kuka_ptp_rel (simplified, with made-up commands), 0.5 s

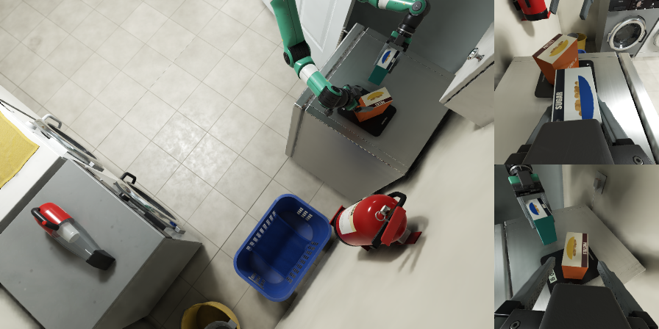R joints 7 35 76 -130 102 108, 459 -73 201, 13 74 -67, 99 -17 0, 80. L joints 16 7 105 -132 98 112, 366 118 135, 31 -67 -67, -91 -42 0, 55. Torso joints 554. Base. Camera 745 -704 1377, -25 9 -96, 53 85 -6

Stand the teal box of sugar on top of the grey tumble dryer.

R: PTP_REL {A1 0.11, A2 -0.06, A3 0.11, A4 -0.01, A5 0.14, A6 -0.02}
L: PTP_REL {A1 -0.13, A2 -0.13, A3 0.07, A4 0.00, A5 -0.11, A6 0.08}
L: GRIP(52.3)
SET_base({forward -20.8, left -48.9, turn_left -3.49})
